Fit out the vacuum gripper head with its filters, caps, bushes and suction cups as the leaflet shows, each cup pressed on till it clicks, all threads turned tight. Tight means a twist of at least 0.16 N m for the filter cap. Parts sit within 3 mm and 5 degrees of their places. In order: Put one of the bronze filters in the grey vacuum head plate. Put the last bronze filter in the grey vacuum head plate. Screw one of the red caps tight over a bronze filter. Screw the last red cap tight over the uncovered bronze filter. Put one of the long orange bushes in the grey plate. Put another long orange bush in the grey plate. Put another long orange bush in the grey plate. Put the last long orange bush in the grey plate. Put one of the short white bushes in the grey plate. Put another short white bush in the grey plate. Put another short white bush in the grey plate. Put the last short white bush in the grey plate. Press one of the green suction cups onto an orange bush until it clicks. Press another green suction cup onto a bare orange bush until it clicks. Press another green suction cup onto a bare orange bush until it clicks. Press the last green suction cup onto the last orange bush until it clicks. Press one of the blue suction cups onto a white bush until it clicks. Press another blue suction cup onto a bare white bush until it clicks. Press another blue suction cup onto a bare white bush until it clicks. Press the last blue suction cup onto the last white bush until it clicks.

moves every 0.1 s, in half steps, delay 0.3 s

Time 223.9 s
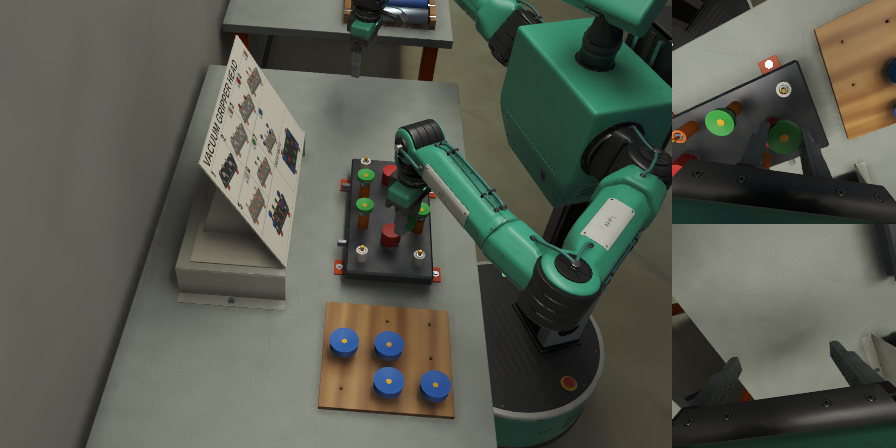C546 R531749624500600500465500406110e579711703 L551758495500600499439500421036e598706413

L530482604502500501500
L530492604
L528508596
L520530565
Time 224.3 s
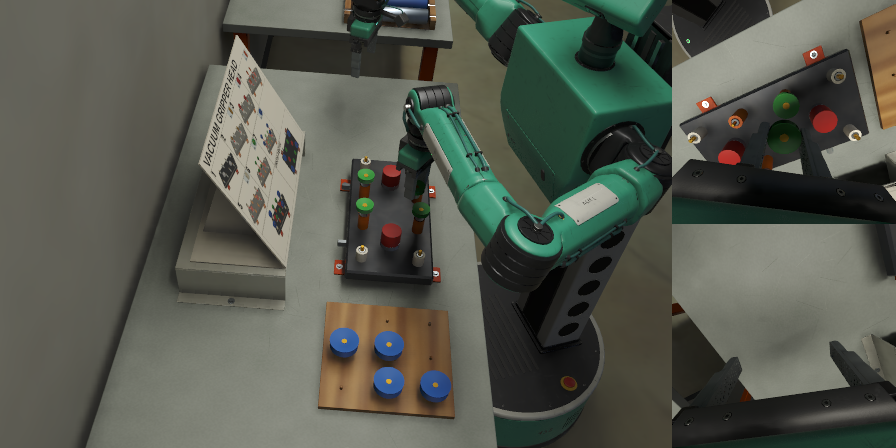C546 R531749624500600500465500406110e579711703 L557753517500600499439500421036e584700426

L512544532
L506534509
Le497504505
hold
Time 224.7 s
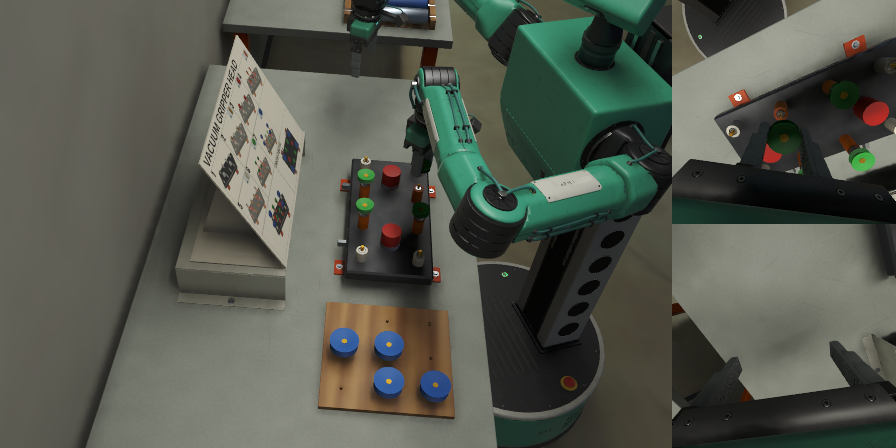C546 R531749625500600500465500406110e578711703 L562757534500600500439500421036e573699441

hold
L501506498
L501514498
L501516498
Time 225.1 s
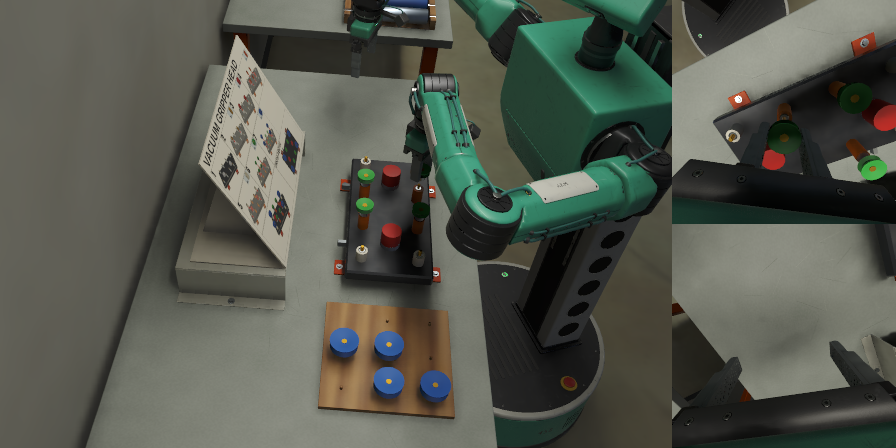C546 R531749624500600500465500406110e578711703 L562760535500600500439500421036e572701443

L501512498
L504510499
L504510499
L502510500
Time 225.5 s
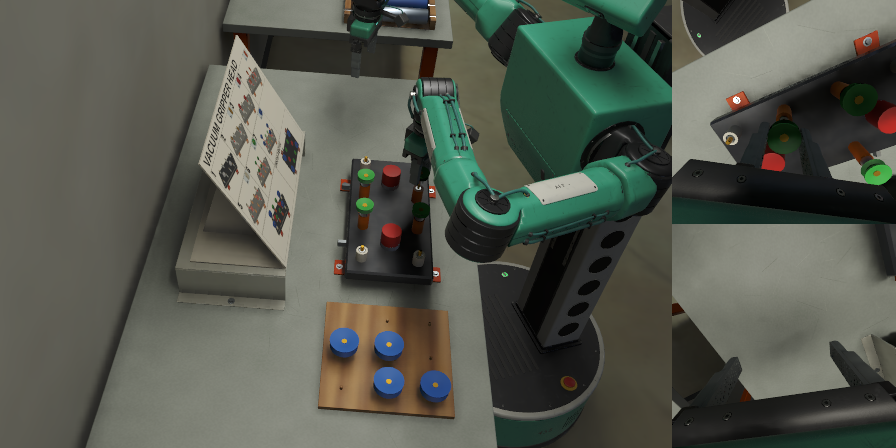C546 R531749624500600500465500406110e578711703 L562763535500600500439500421036e572702443

L501508498
hold
hold
hold
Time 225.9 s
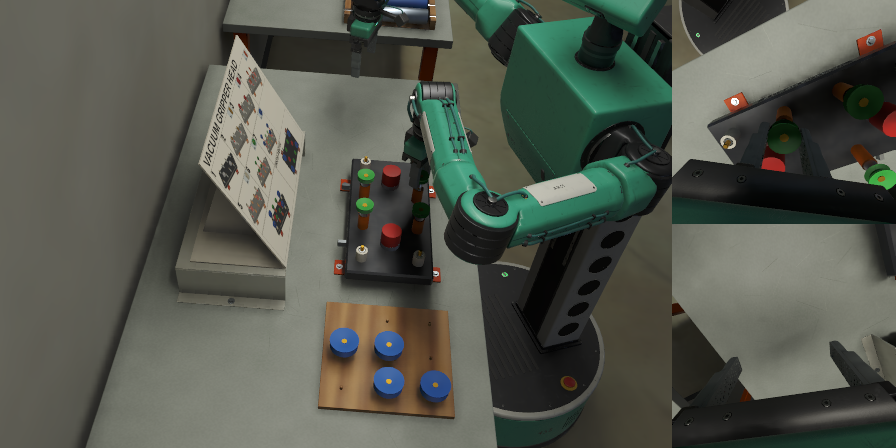C546 R531749624500600500465500406110e579711703 L562765535500600500439500421036e572704443

L502510500
L502518500
L502520500
L501518498
L501520498
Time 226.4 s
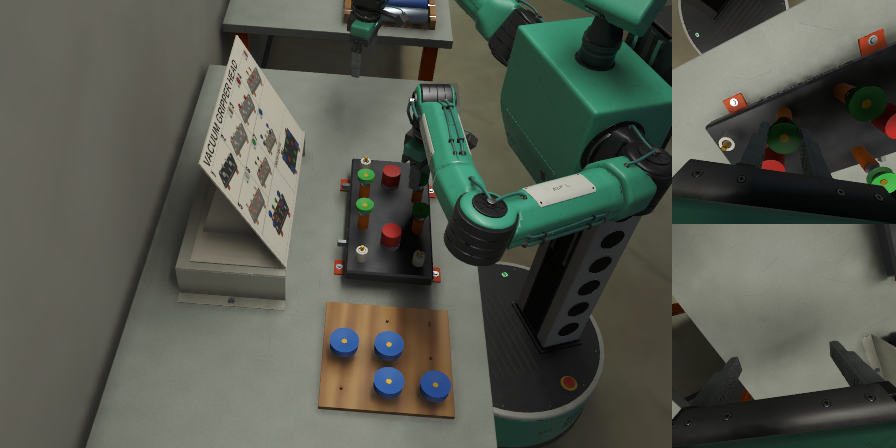C546 R531749624500600500465500406110e578711703 L562767535500600500439500421036e572705442

hold
L501514498
L502506500
L502500500
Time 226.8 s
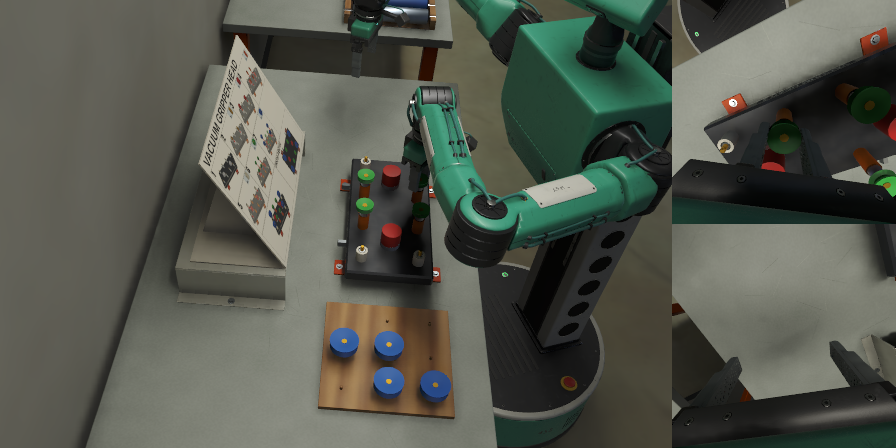C546 R531749624500600500465500406110e578711703 L562767535500600501439500421036e571706442

L502496500
L502494500
hold
hold
